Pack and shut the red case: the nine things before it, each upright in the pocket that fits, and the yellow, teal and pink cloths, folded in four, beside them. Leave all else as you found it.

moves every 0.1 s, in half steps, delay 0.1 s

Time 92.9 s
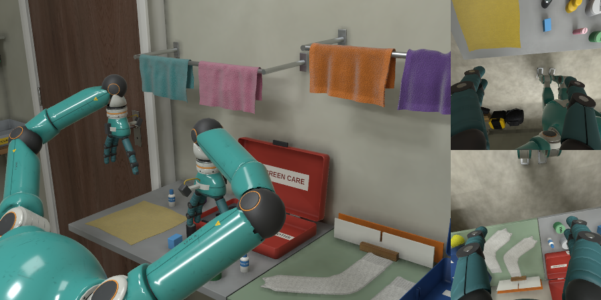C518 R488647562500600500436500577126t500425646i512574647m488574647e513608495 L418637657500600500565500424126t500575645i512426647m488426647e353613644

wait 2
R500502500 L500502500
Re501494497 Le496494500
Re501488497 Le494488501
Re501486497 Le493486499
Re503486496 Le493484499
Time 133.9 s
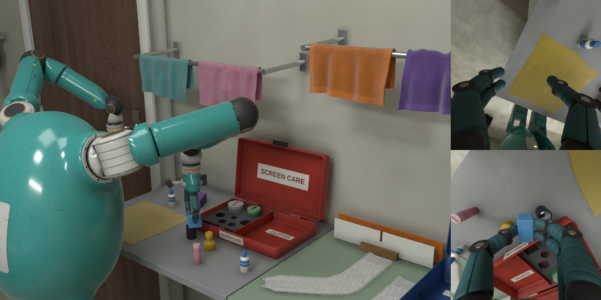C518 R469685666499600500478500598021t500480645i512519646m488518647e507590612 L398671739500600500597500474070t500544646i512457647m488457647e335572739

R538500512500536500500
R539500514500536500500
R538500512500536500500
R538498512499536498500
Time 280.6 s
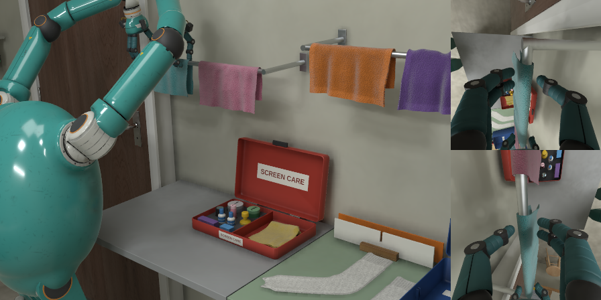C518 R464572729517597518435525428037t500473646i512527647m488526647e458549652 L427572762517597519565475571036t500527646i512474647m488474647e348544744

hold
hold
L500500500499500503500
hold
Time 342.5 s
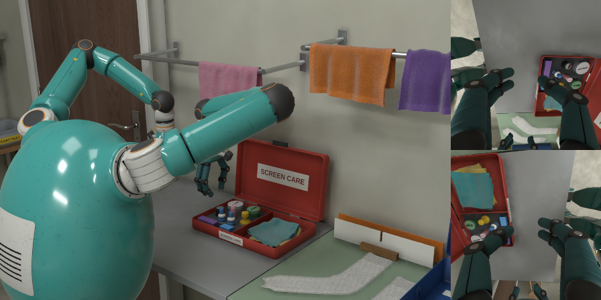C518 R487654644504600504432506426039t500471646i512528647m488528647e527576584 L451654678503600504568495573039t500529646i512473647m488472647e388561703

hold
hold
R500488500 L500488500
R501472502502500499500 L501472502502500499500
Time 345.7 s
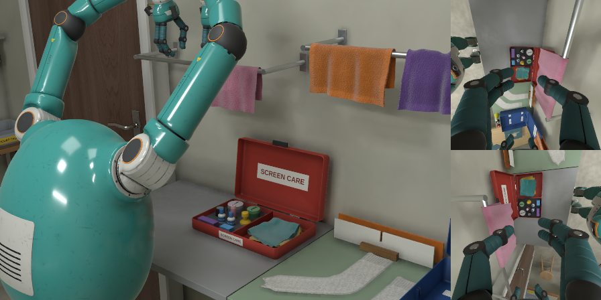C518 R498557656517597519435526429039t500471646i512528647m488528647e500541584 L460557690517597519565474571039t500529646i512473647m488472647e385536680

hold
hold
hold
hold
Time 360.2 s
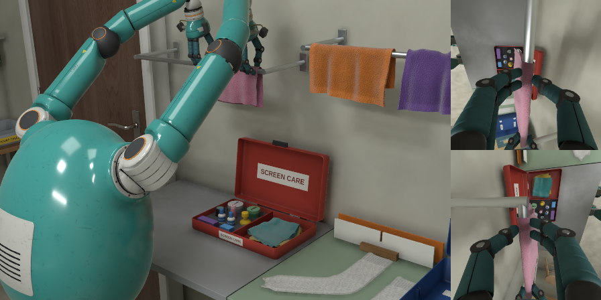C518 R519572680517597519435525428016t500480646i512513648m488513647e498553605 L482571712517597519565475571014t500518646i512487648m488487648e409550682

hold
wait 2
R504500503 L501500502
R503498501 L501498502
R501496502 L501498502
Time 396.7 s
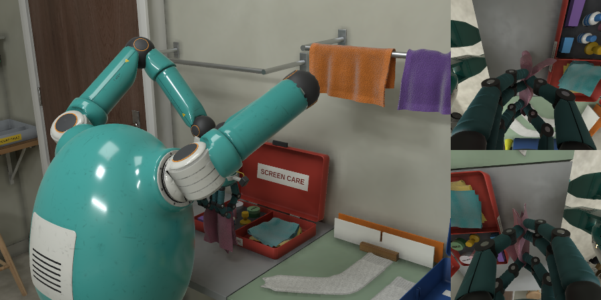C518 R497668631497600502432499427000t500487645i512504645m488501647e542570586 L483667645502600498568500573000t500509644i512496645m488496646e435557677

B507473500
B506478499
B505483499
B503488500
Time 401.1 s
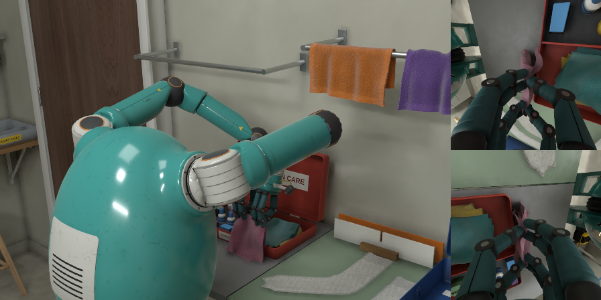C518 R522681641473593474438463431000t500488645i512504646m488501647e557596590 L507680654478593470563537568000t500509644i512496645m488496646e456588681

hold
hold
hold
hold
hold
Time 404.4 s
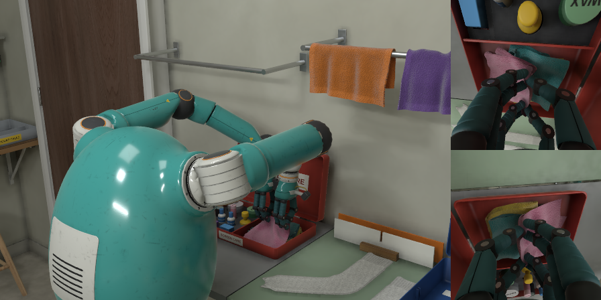C518 R541693662492600496432492427000t500488645i512504645m488501647e552604596 L526692676497600492567508574000t500509644i512496645m488496646e463598678

R516512519506500495500 L517512520504500496500
R519512520504500496500 L517512520504500496500
R519512520504500496500 L518512518504500496500
R515512517 L515512517504500496500
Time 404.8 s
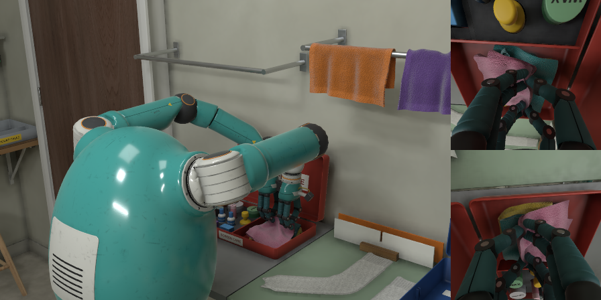C518 R545696666495600500432497427000t500488645i512504645m488501647e550606598 L530695680501600495567503574000t500509644i512496645m488496646e464601677

R512508514504500498500 L512508514
R506504508504500498500 L507504510
R504502503 L504502503
hold
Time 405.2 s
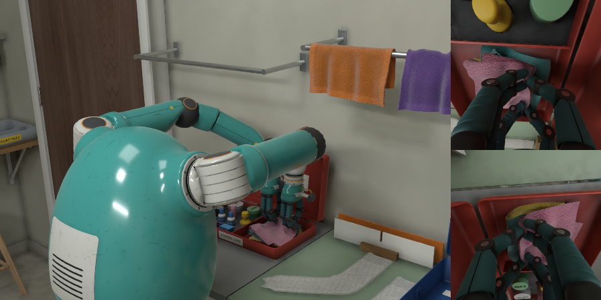C518 R547697669497600502432500426000t500488645i512504645m488501647e549609599 L532696682502600497567501574000t500509644i512496645m488496646e466604676

hold
R500502500
hold
hold
hold
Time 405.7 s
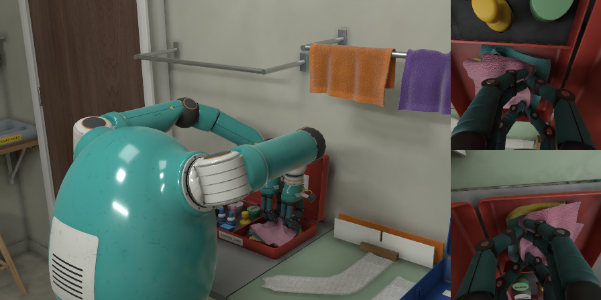C518 R548698669497600502432500426000t500488645i512503645m488501647e549609599 L533696682502600497567501574000t500509644i512496645m488496646e466604676

R496496497 L499498498
R495494494 L496494496
R491490491 L490490489502500499500
R487486487 L487486484
R485482483 L485482483
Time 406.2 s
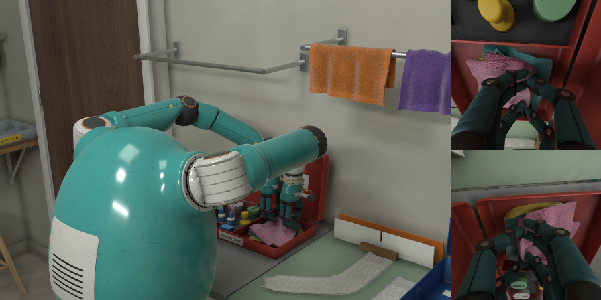C518 R547697668497600503432500426000t500488645i512503645m488501647e550607598 L532696682502600497567501574000t500509644i512496645m488496646e465601676

R484480481 L485482483
R484482481e507470492 L485482483e492468502
R485482483 L485482483
R485480483 L485480483
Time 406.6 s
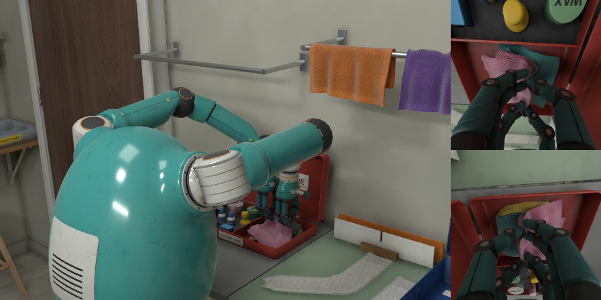C518 R543692664497600503432500426000t500488645i512503645m488501647e552601596 L528692677502600498567500574000t500509644i512496645m488496646e463595677

R485480483 L483482484
R483480484 L485480483
R485480483 L485480483
R483480484 L485478483
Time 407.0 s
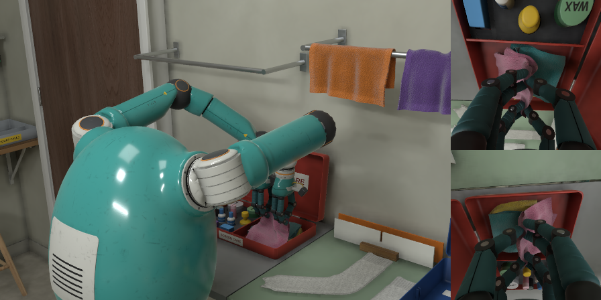C518 R540689661497600503432500426000t500488645i512503645m488501647e554596593 L525688674502600498567500574000t500509644i512496645m488496646e460589678

R483480484 L485480483
R486480485499500498500 L486480485
R486480485 L484480486
R485480483 L484478486
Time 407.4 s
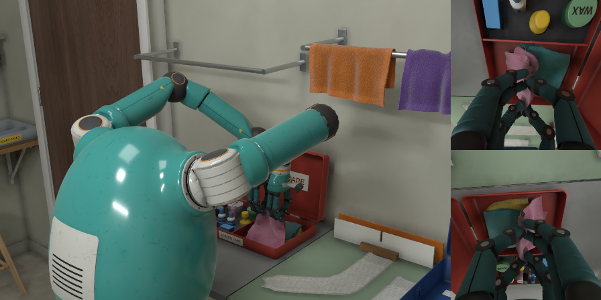C518 R536684657498600503432500426000t500488645i512503645m488501647e555591591 L521683670502600498567500574000t500509644i512496645m488496646e458584678

R485478483e500476491 L485480483
R486478485e498476492 L486478485
R487478487e501478493 L487476487500500500500
R487478488e501482493 L487476488
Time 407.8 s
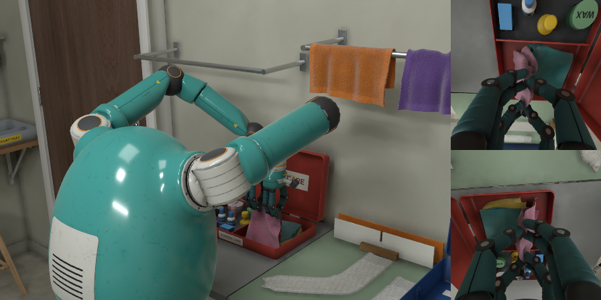C518 R533679653498600503432501426000t500488645i512503645m488501647e555586589 L518678667503600498567500574000t500509644i512496645m488496646e455578678

R488476490e501482493 L488476490
R489468492e498478492 L491470491
R488474490e501484493 L489474492
R493472495e498482492 L493472495
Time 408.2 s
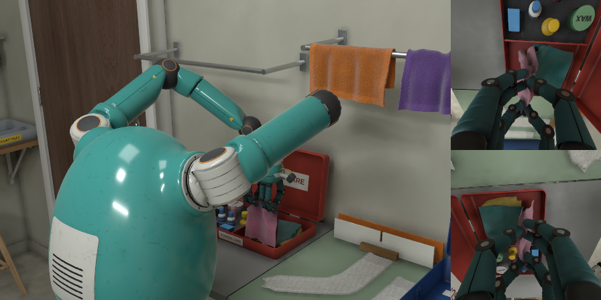C518 R530674651498600502432500426000t500488645i512503645m488501647e555582587 L515673664502600498567500574000t500509644i512496645m488496646e453573678

R493476495e499484494 L493476495
R494482496e498488496 L493480495
R496492496e499494498 L494490496
R500492500 L500492500
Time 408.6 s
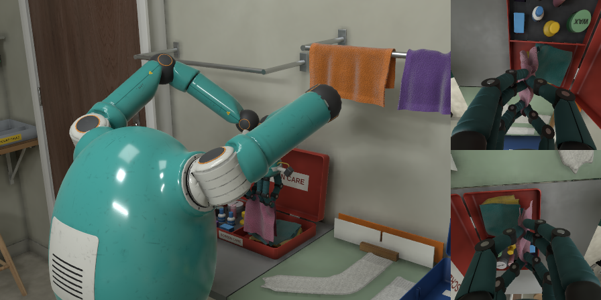C518 R528669650498600502432500426000t500488645i512503645m488501647e555579586 L513668663502600498567500574000t500509644i512496645m488496646e450570678

R500498500
hold
hold
hold
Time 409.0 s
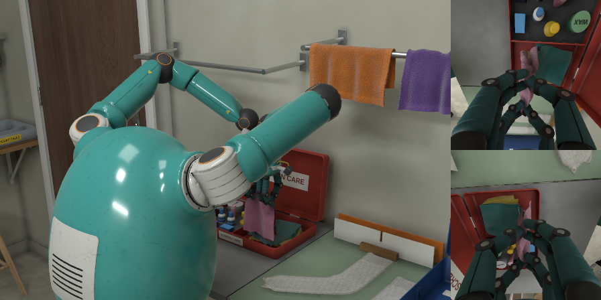C518 R528668650498600502432500426000t500488645i512503645m488501647e555578586 L513667663502600498567500574000t500509644i512496645m488496646e450569678

hold
hold
hold
hold
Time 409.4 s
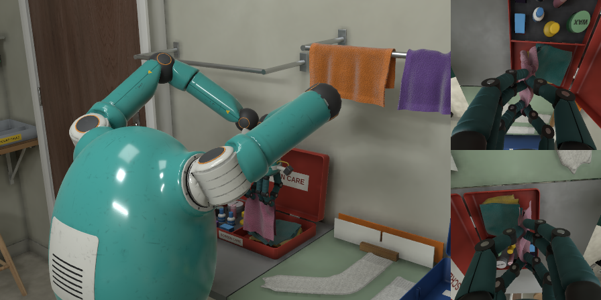C518 R528668650498600502432500426000t500488645i512503645m488501647e555578586 L513667663502600498567500574000t500509644i512496645m488496646e450569678

hold
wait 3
R502498504 L502498504502500499500
R506498508 L506498508
R510496515502500499500 L512496514501500497500
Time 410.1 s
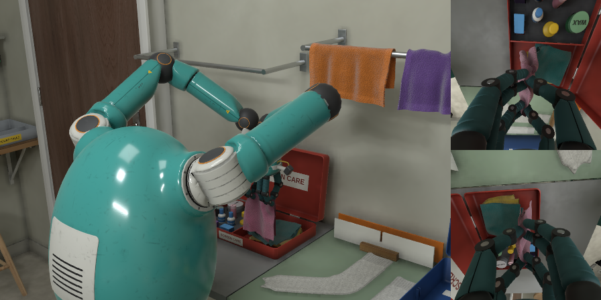C518 R528667650498600502432500426000t500488645i512503645m488501647e555578586 L514667664503600499567499574000t500509644i512496645m488496646e450569678

R514496520504500498500 L514496520503500496500
R515494521504500496500 L514494524504500496500
R516494523504498496500 L516494523
R517494525503498496500 L517494525504500498500
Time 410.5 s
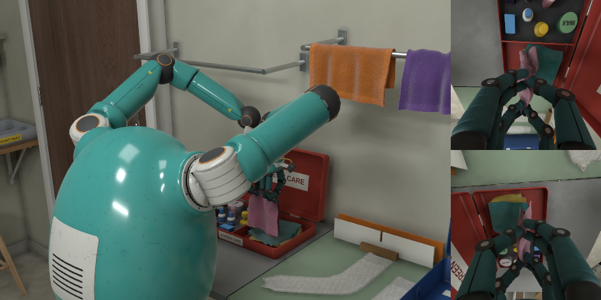C518 R531667654499600504432503427000t500488645i512503645m488501647e555579587 L516666667505600500567497574000t500509644i512496645m488496646e450570678

R519494524503500496500 L517494525504500496500
R517496525505500497500 L517494525504500496500
R517498525505500497500m500482490e493500508 L517496525504500496500
R519502524503500496500 L518500522
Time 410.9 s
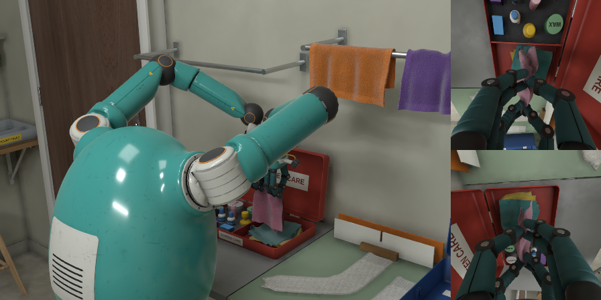C518 R535665660502600508433507426000t500487645i512503645m488501647e554580588 L521664674508600503567492574000t500509644i512496645m488496646e451571678

R519502524503500496500 L518504522503500496500
R518508522504500498500 L518510522503500496500
R519512520504500498500 L520512521504500498500
R519514520503500496500 L519512520504500498500
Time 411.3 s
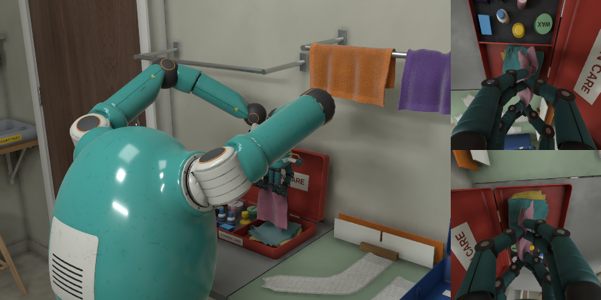C518 R539667665504599510433510426000t500487645i512503645m488501647e552582591 L525666679510599505567489574000t500509644i512496645m488496646e452573678

R519512520503500496500 L519512520503500496500
R516514519503500496500 L516516519504500496500
R514518518504500498500 L514520515
R509524509504500498500 L506524508502500499500
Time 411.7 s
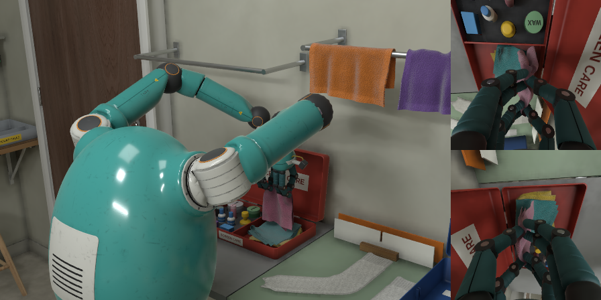C518 R543670669506599511434512426000t500487645i512503645m488501647e552586593 L529669683512599508567486573000t500509644i512496645m488496646e455577678

R502528499 L500526500
R494528492e497504504 L495528494
R490526489 L490528489
R487524488 L488524486
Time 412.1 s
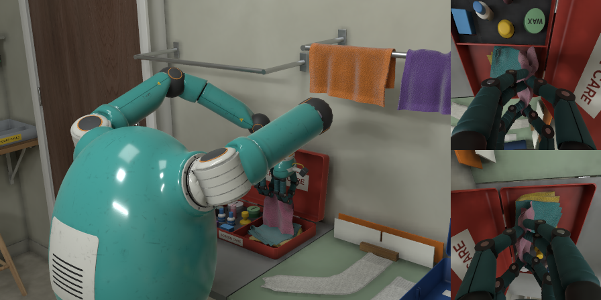C518 R543675669506599513434514426000t500487645i512503645m488501647e552589594 L528675683512599508567486573000t500509644i512496645m488496646e456580678

R486526485498500501500 L487524484498500501500
R487522487 L487522487
R487520487498500501500 L487520488498500501500
R490514489 L490514489e505498497
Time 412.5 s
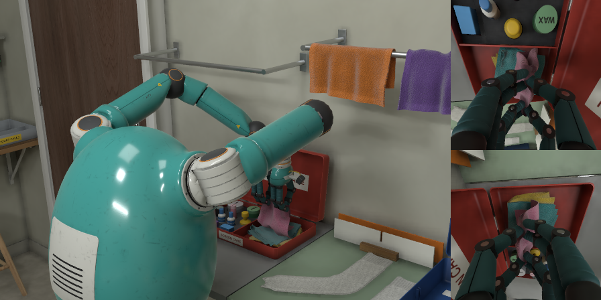C518 R540681666506599512434513426000t500487645i512503645m488501647e552590594 L526680679512599508567487573000t500509644i512496645m488496646e456581679

R494510492498500501500 L494508492
hold
L500500500
hold
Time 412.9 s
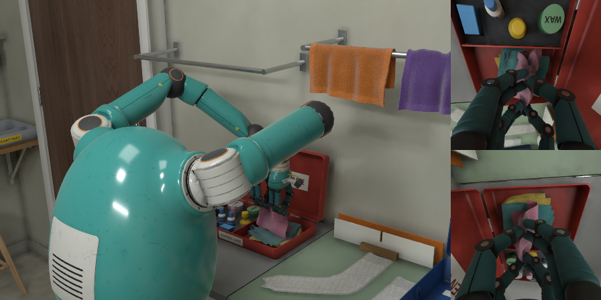C518 R539682664506599511434512426000t500487645i512503645m488501647e552591594 L525681678512599507567487573000t500509644i512496645m488496646e457581678

hold
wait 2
R499502498 L497502499
R496506496 L496506496499500503500
R491510491499502503500 L491510491
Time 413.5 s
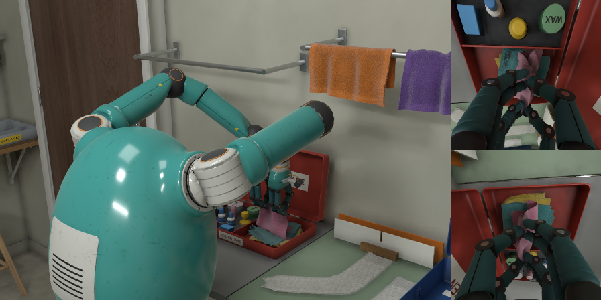C518 R539683664506599511434512426000t500487645i512503645m488501647e552591594 L524682678511599507567487573000t500509644i512496645m488496646e457581678

R489514488 L489514488496500502500
R488516486499500503500 L488514486496500502500
R488518486496500502500 L488516486497500504500
R487516487 L488516486
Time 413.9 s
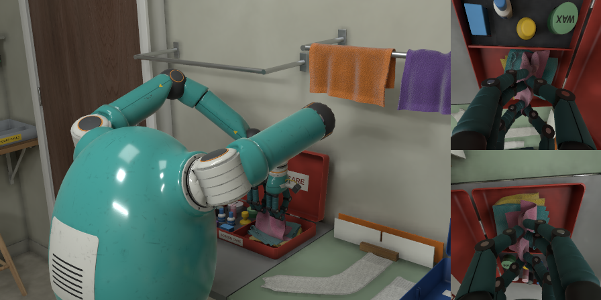C518 R537686662504599510433510426000t500487645i512503645m488501647e553592593 L522685675509599505567490574000t500509644i512496645m488496646e457582679

R487518487499500503500e498500501 L486518485497500504500
R487518487499500503500 L486518485
R487516487497500504500 L486518485496500502500
R486518485 L486518485496500502500
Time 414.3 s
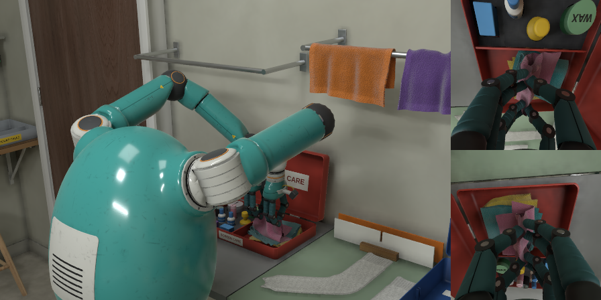C518 R534690659502600508433508427000t500487645i512503645m488501647e553592593 L519688672507600503567492574000t500509644i512496645m488496646e458583678

R487518484496500502500 L487518487497500504500
R488518486495500503500 L487516487496500504500
R487518487496500504500 L487518487496500504500
R487516487496500504500 L488516486496500504500
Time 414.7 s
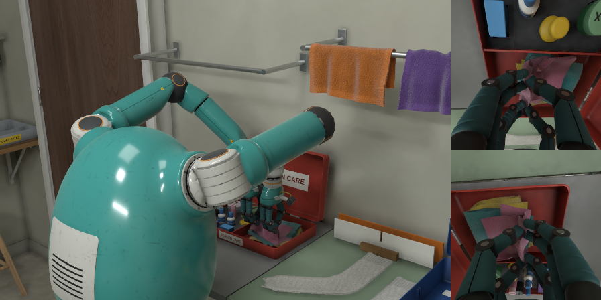C518 R531694655500600505432504426000t500488645i512503645m488501647e553594594 L516692669505600500567497574000t500509644i512496645m488496646e458585679

R486516485 L487518484
R486516485497500504500 L486516485496500502500
R488514486 L487514487
R491508491 L491508491498500501500
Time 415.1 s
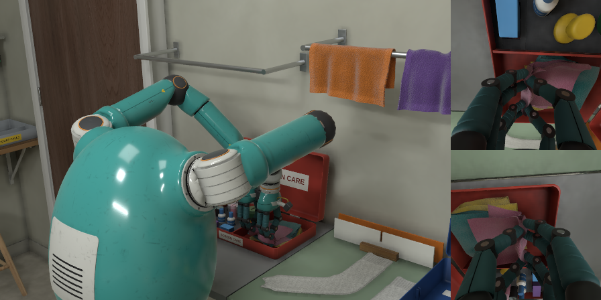C518 R528697652497600503432500426000t500488645i512503645m488501647e554597594 L513696665503600498567500574000t500509644i512496645m488496646e458587679

R495504494 L495504494
R496502497
L499502498
R500500500
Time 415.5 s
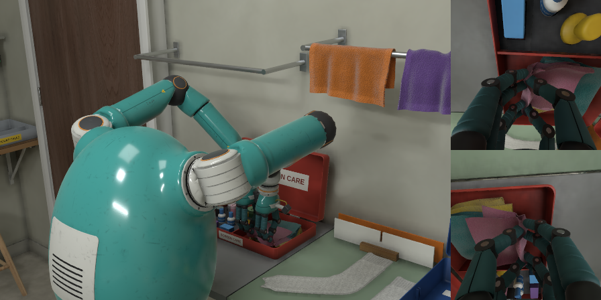C518 R526698651497600503432500426000t500488645i512503645m488501647e554597593 L512697664502600497567500574000t500509644i512496645m488496646e458587679

L500500500
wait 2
Rt500520490i500487494m500484491 Lt500483492i500512494m500513493
Rt500512495i500496498m500495496 Lt500491496i500504497m500505496
R499498498498500501500t500503499i500505501m500506499 Lt500501500i500495500m500496500
Rt500499500i500508501m500510499 Lt500505501i500492501m500492500
